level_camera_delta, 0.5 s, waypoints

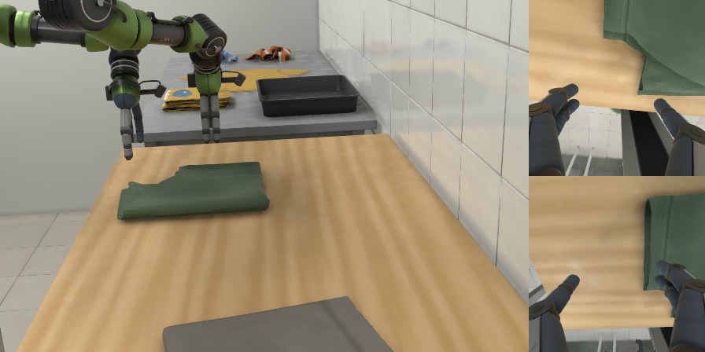R -142 410 1618, 0 100 2, 6 2 -100, 106, tips 0 -62 145, 12 61 147, -12 61 146. L -310 410 1515, 0 100 1, 5 1 -100, 106, tips 0 62 146, 12 -61 147, -12 -61 147. Base. Camera 500, -1 31 95, 100 5 0

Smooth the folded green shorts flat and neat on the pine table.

R500513500500500500499t500500500i500500500m500500500 L500513500t500500500i500500499m500500500 B500500500
